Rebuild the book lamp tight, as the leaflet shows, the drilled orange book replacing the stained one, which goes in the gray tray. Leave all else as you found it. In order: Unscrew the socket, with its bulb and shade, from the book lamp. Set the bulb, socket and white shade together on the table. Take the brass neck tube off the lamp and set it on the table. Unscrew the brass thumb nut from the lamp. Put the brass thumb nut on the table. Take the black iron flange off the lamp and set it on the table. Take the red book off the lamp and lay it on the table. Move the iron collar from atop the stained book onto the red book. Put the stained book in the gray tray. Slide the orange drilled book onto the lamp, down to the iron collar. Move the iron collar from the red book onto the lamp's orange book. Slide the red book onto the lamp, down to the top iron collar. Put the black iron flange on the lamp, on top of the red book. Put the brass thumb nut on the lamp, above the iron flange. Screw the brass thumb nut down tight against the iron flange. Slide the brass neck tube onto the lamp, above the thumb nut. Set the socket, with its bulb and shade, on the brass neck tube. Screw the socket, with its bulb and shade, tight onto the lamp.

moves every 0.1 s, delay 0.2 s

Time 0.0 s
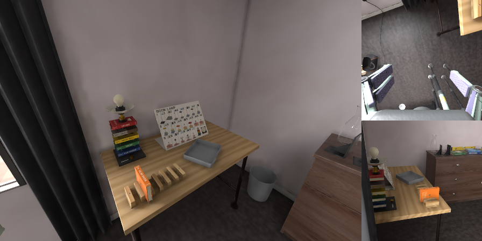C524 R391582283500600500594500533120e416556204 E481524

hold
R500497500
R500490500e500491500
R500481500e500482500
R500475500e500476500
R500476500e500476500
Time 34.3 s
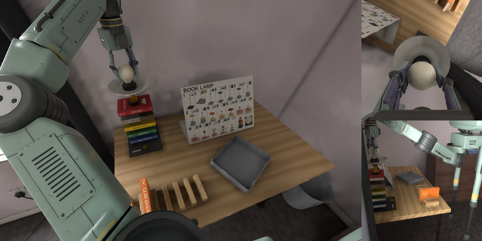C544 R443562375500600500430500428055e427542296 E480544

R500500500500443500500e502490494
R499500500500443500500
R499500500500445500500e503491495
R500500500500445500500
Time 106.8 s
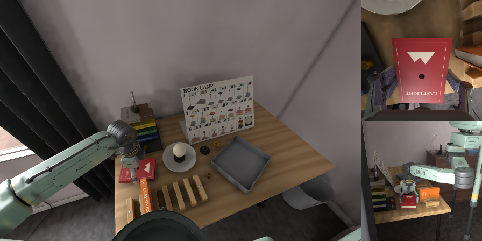C544 R449652322500600500508500400100e400582247 E480544

hold
R500501500
hold
hold
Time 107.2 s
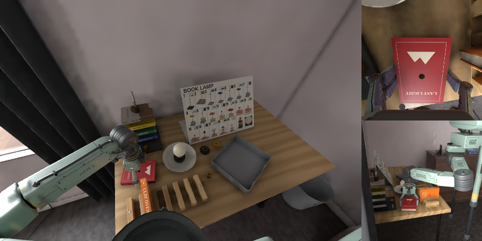C544 R449655322500600500508500400100e400583247 E480544

R500500500500500500518
hold
hold
hold
hold
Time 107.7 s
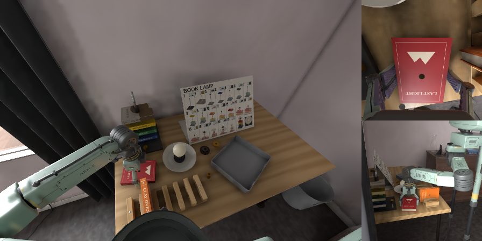C544 R449655322500600500508500400106e400583247 E480544

hold
hold
hold
R500491500
R500480500500500500496
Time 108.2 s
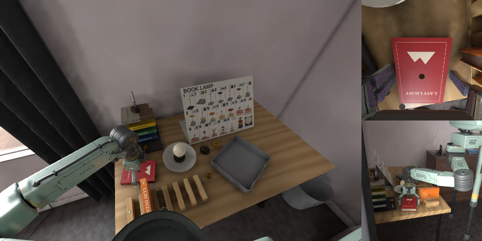C544 R449655322500600500508500400118e400583247 E480544

R500465500
R500455500500500500490e501474498
R500447500
R500446499499500500492
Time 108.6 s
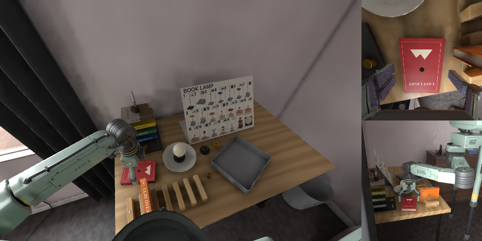C544 R449642322500600500508500400109e400576246 E480544

R500446500
R500448500500500500489e504474500
R500446502500499500500e505471501
R499447503499499499489e506472503
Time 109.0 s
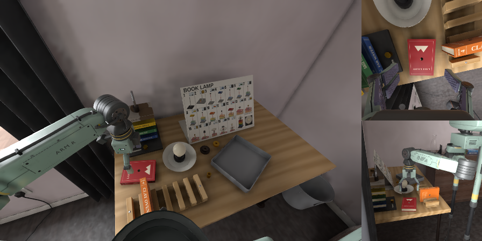C544 R449619322500600500508501400098e401565245 E480544

R499448509499498499500e507474509
R498449516500496500490e508474515
R498453523500494500500e510474522
R497457529499493500489e512473527
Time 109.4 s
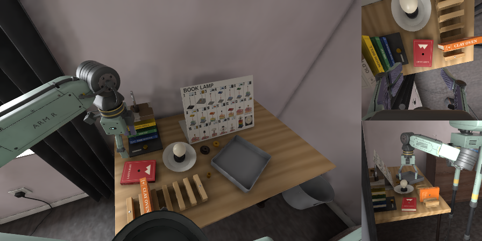C544 R449600324500600500510500401087e403557247 E480544

R497461535499492500500e514475531
R497464541500490500489e516477535
R496470545500489500500e517481537
R495477547501490500490e518485538
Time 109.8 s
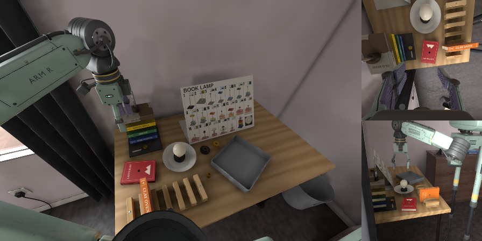C544 R447580339500600499523499403070e410543261 E480544

R495484551501490501500e520489541
R495491553501490501490e521494543
R495497553501490500500e521498542
R495501550501490500493e522501541
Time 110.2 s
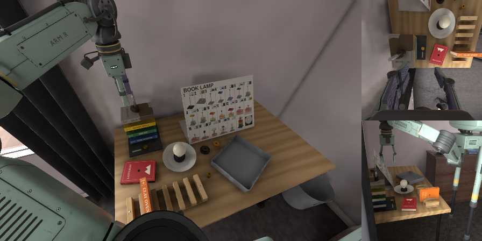C544 R445573357500600499535499406059e415539274 E480544

R496509534501493501500
R498515519
R498512507501499501500
R499505502
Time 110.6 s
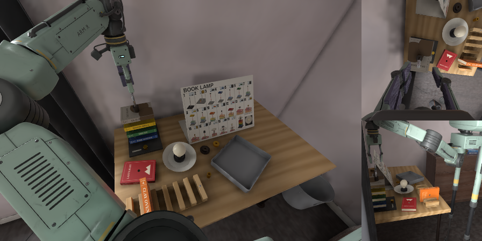C544 R444574374501600499545499411050e423540290 E480544

hold
hold
R500509500500500500497
R500517500500500500495
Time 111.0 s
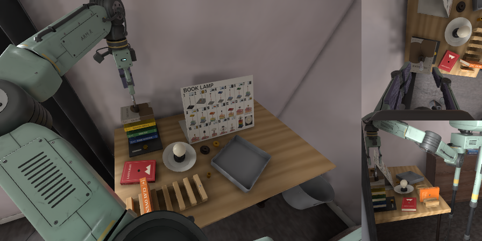C544 R443577375500600500546500411050e423541291 E480544

R500525501e493509498
R500527501500500500495e493509497
R500530500e492512497
R499530500500500500496e492514497
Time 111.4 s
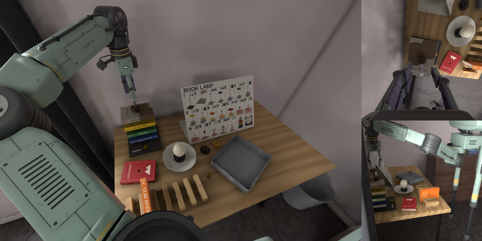C544 R444584375500600500546500411044e422544290 E480544

R500529500e493513498
R500528500500500500497e493513497
R500522500e495510498
R500515500
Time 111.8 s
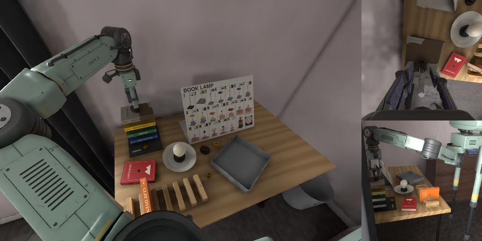C544 R443597375500600500546500411037e419549290 E480544

R500507500
hold
hold
R500499500500500500484
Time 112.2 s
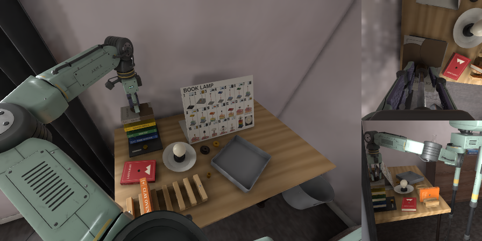C544 R443602375500600500546500411035e417552289 E480544

R500500500
hold
hold
hold
hold
